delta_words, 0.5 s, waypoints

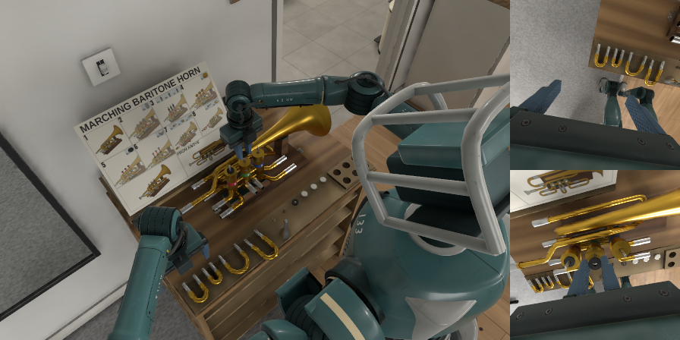R -58 824 690, 1 100 0, 77 0 64, 21. L -184 790 327, 0 100 1, 77 0 64, 110. Base. Camera 1037, -2 80 60, 100 3 0

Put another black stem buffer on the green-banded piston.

R left 1 down 30 near 1 tipaway 0 close 2 L right 0 tipnear 1 B500500500
